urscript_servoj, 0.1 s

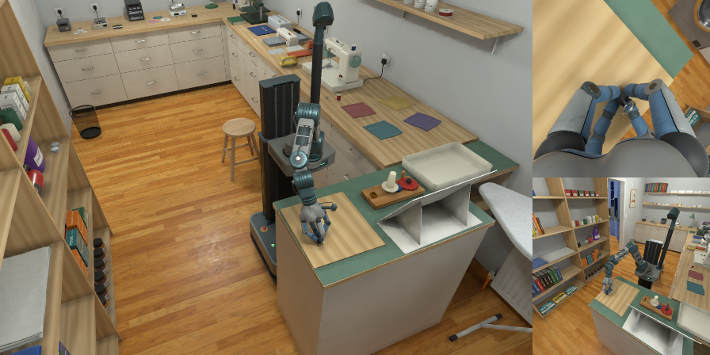R joints 3 35 25 105 -23 36 71, 638 -187 931, 36 12 -93, -2 -99 -14, 13, tips 0 -15 158, 20 0 158, 0 17 157, -19 0 158. Torso joints 588. Base. Camera 1497 -742 2070, -72 28 -63, 39 92 -3
servoj([0.0487, 0.6089, 0.4286, 1.8261, -0.3958, 0.6276, 1.2335])
rq_move(234)
set_thumb([0.000, -0.015, 0.158])
set_index([0.020, 0.000, 0.158])
set_middle([0.000, 0.017, 0.157])
set_ring([-0.019, 0.000, 0.158])
set_torso([0.588])
set_base([0.000, 0.000, 0.0000])

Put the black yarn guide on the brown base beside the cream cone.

rq_move(255)
set_thumb([0.000, -0.014, 0.158])
set_index([0.022, 0.000, 0.157])
set_middle([0.000, 0.012, 0.157])
set_ring([-0.018, 0.000, 0.158])
set_base([0.000, 0.000, 0.0002])
